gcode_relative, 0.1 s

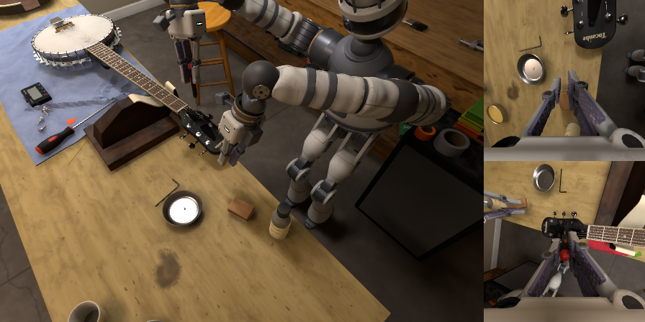R 501 -189 213, 23 32 -92, 25 -93 -26, 13. L 553 14 123, 26 -17 -95, -97 -2 -26, 12. Camera 780 349 670, -37 -45 -81, -77 63 0

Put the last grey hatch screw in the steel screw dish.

T1 G91 G1 X-0.3 Y-0.2 Z0.3 A0.0 B0.0 C0.0 S0.0
T2 G91 G1 X-8.3 Y-11.5 Z-3.3 A-0.5 B2.8 C1.7 S12.0
